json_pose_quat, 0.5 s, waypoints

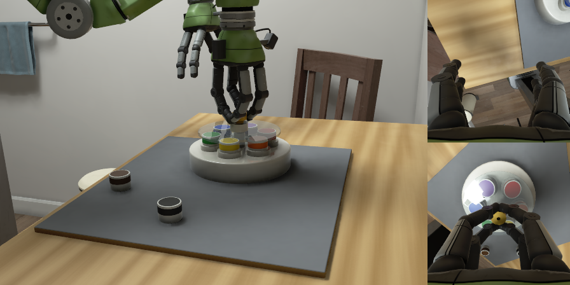R 541 78 104, 0 0 -100, 86 -51 0, 0, tips 19 -4 146, 18 7 146, -18 3 145, -18 -2 145. L 396 319 142, 11 -12 -99, -28 -96 9, 126, tips 18 74 147, 18 -74 147, -18 -74 147, -18 74 147. Base. Camera 771 -701 311, -32 90 -30, 94 33 -3
{"right": {"position": [0.541, 0.078, 0.104], "rotation": [0.001, 0.868, 0.497, -0.002], "gripper": 0.000, "thumb": [0.019, -0.004, 0.146], "index": [0.018, 0.007, 0.146], "middle": [-0.018, 0.003, 0.145], "ring": [-0.018, -0.002, 0.145]}, "left": {"position": [0.396, 0.319, 0.142], "rotation": [0.053, 0.987, -0.137, 0.061], "gripper": 0.126, "thumb": [0.018, 0.074, 0.147], "index": [0.018, -0.074, 0.147], "middle": [-0.018, -0.074, 0.147], "ring": [-0.018, 0.074, 0.147]}, "base": [0.000, 0.000, 0.000]}

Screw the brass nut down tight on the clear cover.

{"right": {"position": [0.541, 0.077, 0.106], "rotation": [0.002, 1.000, 0.009, 0.001], "thumb": [0.018, 0.008, 0.140], "index": [0.018, -0.012, 0.136], "middle": [-0.018, -0.012, 0.137], "ring": [-0.018, 0.014, 0.136]}, "left": {"rotation": [0.052, 0.987, -0.137, 0.061]}}
